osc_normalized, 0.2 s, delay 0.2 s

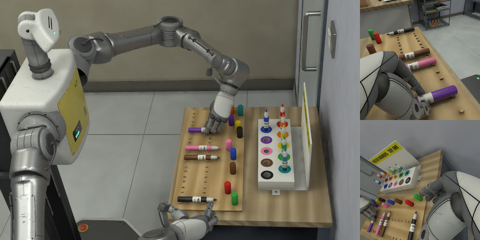R 521 -346 176, -27 91 -32, 93 16 -34, 104, tips 9 -10 133, 25 112 135, 6 113 135, -11 113 131. L 528 159 25, -45 0 -89, 0 100 0, 5, tips 16 -35 134, 17 -65 136, 7 -47 78, -10 -43 70. Base. Camera 708 -1314 1269, -14 77 -63, 99 10 -10

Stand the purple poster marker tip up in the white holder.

[0.000, 0.000, 0.000, 0.000, 0.000, 0.000, -1.00, 0.000, 0.000, 0.000, 0.000, 0.000, 0.000, 0.000, 0.000, 0.000, 0.000, 0.000, 0.000, 0.000, -0.001, 0.051, 0.003, -0.037, 0.000, 1.00, 0.000, 0.000, 0.000, 0.000, 0.000, 0.000, 0.000, 0.000, 0.000, 0.000, 0.000, 0.000, 0.000, 0.000, 0.000]
